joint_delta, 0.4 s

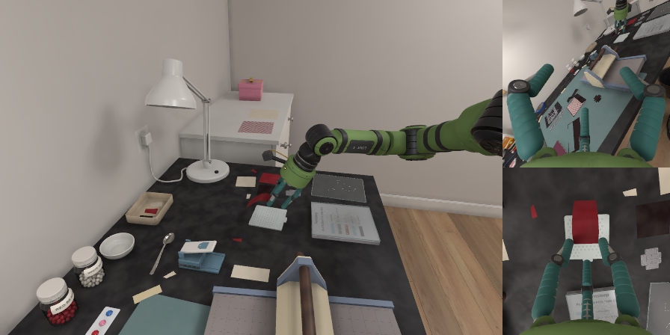R joints -49 40 57 115 -133 76 2, 245 -614 71, 31 -35 -89, -36 -90 23, 45. L joints 8 16 3 123 -82 82 -58, 393 50 255, 11 -99 -7, -98 -9 -16, 102. Torso joints 696. Camera 681 -78 555, -48 -74 -48, -84 55 0

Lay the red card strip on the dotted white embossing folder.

R509547450422575557488494
